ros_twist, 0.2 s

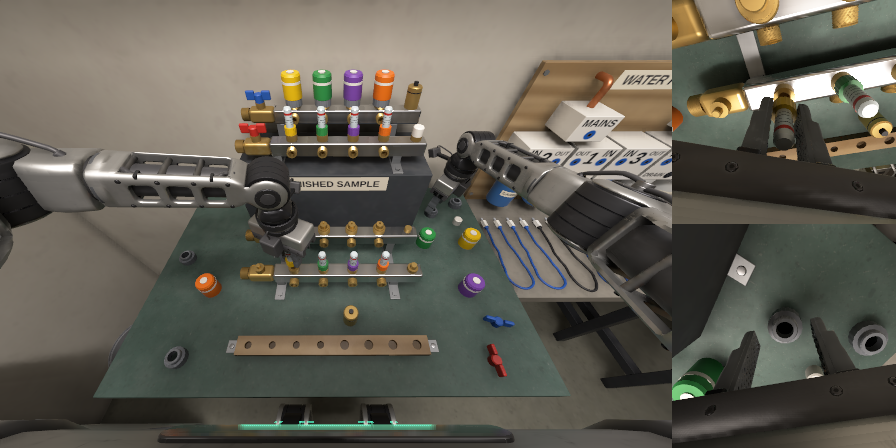R 603 -302 845, 8 9 -99, 71 -71 0, 53. L 372 98 909, 0 0 -100, -42 -91 0, 23. Base. Head 0 50. Camera 117 0 1331, 64 0 -77, 0 -100 0

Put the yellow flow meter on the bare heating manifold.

right_twist: {linear: {x: 0.000, y: 0.000, z: 0.000}, angular: {x: 0.00, y: 0.00, z: 0.00}}
right_gripper: {position: 0.053}
left_twist: {linear: {x: 0.000, y: 0.000, z: -0.020}, angular: {x: 0.00, y: 0.00, z: 0.00}}
left_gripper: {position: 0.000}
cmd_vel: {linear: {x: 0.000, y: 0.000}, angular: {z: 0.00}}
head: {pan: 0.00, tilt: 0.00}
